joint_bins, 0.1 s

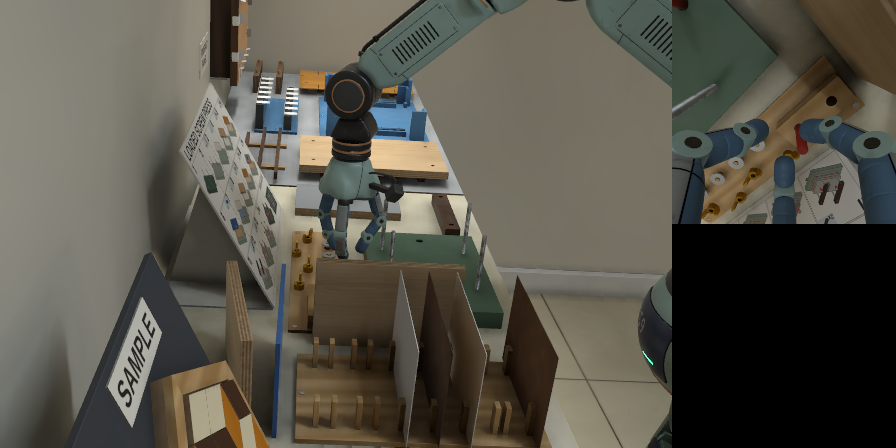R joints 8 46 84 1 48 -32, 567 -77 110, -3 1 -100, 91 40 -2, 29, tips 0 -23 147, 20 12 146, -20 12 147. Torso joints 321. Base. Camera 473 1139 671, 9 -91 -40, -99 -12 7

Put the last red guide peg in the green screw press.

128 132 119 128 132 143 53 128 128 128 128 128 128 128 128 128 128 128 128 128
